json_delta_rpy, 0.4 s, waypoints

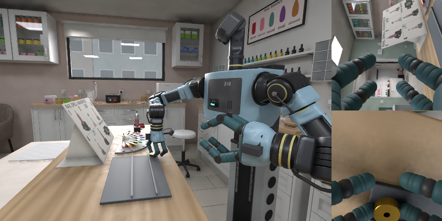R 356 -163 2, 0 0 -100, -1 100 0, 22, tips 19 -18 109, 19 20 109, -19 20 110, -19 -20 109. L 392 263 228, 34 -94 0, 0 0 -100, 24, tips 19 20 131, 19 -20 131, -19 -20 131, -19 20 131. Base. Camera 658 582 336, -42 -90 -13, -91 42 1

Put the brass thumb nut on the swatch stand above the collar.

{"right": {"position": {"x": -0.2, "y": 0.2, "z": 0.2}, "rotation": {"roll": 0.2, "pitch": 0.0, "yaw": 0.5}, "grip": 0.06, "thumb": {"thumb_x": 0.0, "thumb_y": 7.9, "thumb_z": -0.1}, "index": {"index_x": 0.0, "index_y": -7.7, "index_z": -0.1}, "middle": {"middle_x": 0.0, "middle_y": 0.0, "middle_z": -1.0}, "ring": {"ring_x": 0.0, "ring_y": -1.0, "ring_z": 0.0}}, "left": {"position": {"x": -0.1, "y": -0.6, "z": 0.2}, "rotation": {"roll": 0.2, "pitch": 0.1, "yaw": 0.4}, "grip": 0.22, "index": {"index_x": 0.0, "index_y": 0.1, "index_z": 0.1}, "middle": {"middle_x": 0.0, "middle_y": 0.3, "middle_z": -0.1}, "ring": {"ring_x": 0.0, "ring_y": 0.0, "ring_z": -0.1}}, "base": {"forward": 0.1, "left": 0.1, "turn_left": 0.0}}
